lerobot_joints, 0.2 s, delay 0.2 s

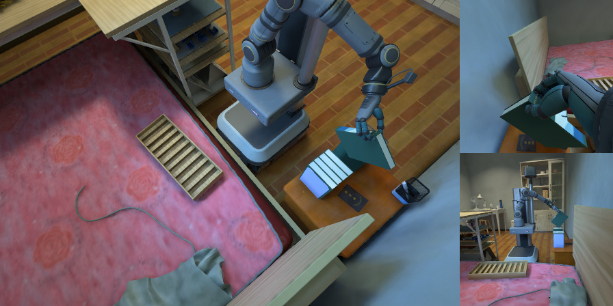R joints -92 16 18 104 109 -62 -1, 63 508 507, 8 80 -60, 97 -19 -12, 17, tips 11 24 104, 17 53 105, 3 54 105. Torso joints 249. Base. Camera 555 509 1135, -20 -35 -92, -77 64 -8
{"j1.pos": -91.9, "j2.pos": 15.7, "j3.pos": 18.0, "j4.pos": 103.9, "j5.pos": 109.1, "j6.pos": -61.6, "j7.pos": -0.8, "grip.pos": 22, "thumb_x.pos": 11.3, "thumb_y.pos": 23.6, "thumb_z.pos": 104.2, "index_x.pos": 17.2, "index_y.pos": 52.9, "index_z.pos": 104.9, "middle_x.pos": 2.5, "middle_y.pos": 54.2, "middle_z.pos": 105.4, "t1.pos": 248.8, "forward.pos": 0.0, "left.pos": 0.0, "turn_left.pos": 0.0}

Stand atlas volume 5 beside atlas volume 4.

{"j1.pos": -95.9, "j2.pos": 30.1, "j3.pos": 18.0, "j4.pos": 97.1, "j5.pos": 101.4, "j6.pos": -61.5, "j7.pos": 8.2, "grip.pos": 3, "thumb_x.pos": 15.9, "thumb_y.pos": 50.3, "thumb_z.pos": 93.3, "index_x.pos": 16.9, "index_y.pos": 36.6, "index_z.pos": 98.5, "middle_x.pos": 3.1, "middle_y.pos": 45.6, "middle_z.pos": 102.1, "t1.pos": 248.9, "forward.pos": 0.0, "left.pos": 0.0, "turn_left.pos": 0.0}
